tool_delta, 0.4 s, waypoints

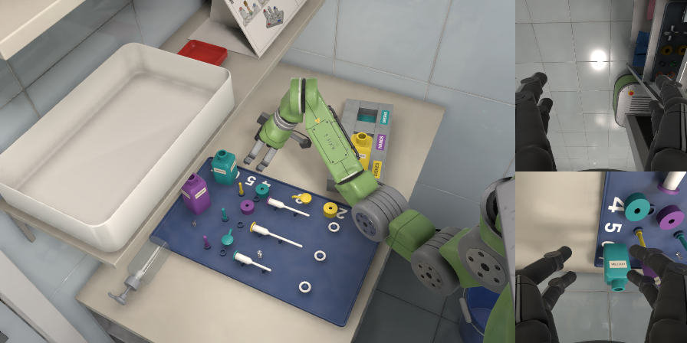R -60 929 838, -46 88 15, -33 -1 -95, 69, tips 18 -43 146, 18 42 146, -18 42 146, -18 -42 146. L -259 1064 108, 0 100 0, 51 0 86, 126, tips 18 74 147, 18 -74 147, -18 -74 147, -18 74 147. Base. Camera 1873, -5 77 64, 100 7 0

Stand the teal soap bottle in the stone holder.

R476531518501497500501t500500500i500500500m500500500r500500500 L500500500500500500500 B500500500
